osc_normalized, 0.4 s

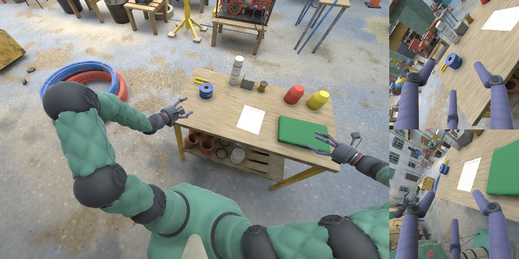R 556 -419 1085, 54 77 -34, 64 -64 -43, 74. L 525 241 1106, 88 -37 -29, -46 -84 -30, 76. Camera 37 20 1766, 48 17 -86, 33 -94 0

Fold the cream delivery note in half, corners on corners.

[0.370, 0.339, -0.234, -0.092, 0.086, -0.053, 0.58, -0.047, -0.372, -0.261, 0.214, -0.297, -0.235, 0.36]
